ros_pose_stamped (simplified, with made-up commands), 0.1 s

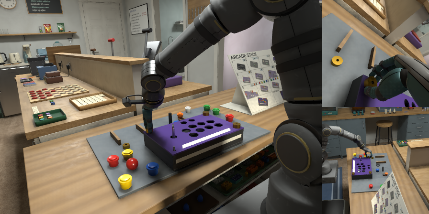R 502 104 78, -2 1 -100, 93 -35 -2, 18, tips 13 25 105, 20 56 105, 5 55 105. Base. Camera -64 377 358, 83 -47 -31, -51 -86 -6
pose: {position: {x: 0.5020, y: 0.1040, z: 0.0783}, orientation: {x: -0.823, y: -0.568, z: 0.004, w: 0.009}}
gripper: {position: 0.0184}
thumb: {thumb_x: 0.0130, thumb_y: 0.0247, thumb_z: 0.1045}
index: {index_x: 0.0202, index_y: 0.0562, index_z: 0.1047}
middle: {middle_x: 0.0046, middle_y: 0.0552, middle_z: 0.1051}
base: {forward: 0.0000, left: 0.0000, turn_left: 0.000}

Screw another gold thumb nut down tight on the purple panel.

pose: {position: {x: 0.5039, y: 0.1041, z: 0.0796}, orientation: {x: -0.953, y: -0.302, z: 0.000, w: 0.001}}
gripper: {position: 0.0034}
thumb: {thumb_x: 0.0147, thumb_y: 0.0343, thumb_z: 0.1022}
index: {index_x: 0.0195, index_y: 0.0521, index_z: 0.1037}
middle: {middle_x: 0.0046, middle_y: 0.0504, middle_z: 0.1037}
base: {forward: -0.0001, left: 0.0002, turn_left: 0.000}
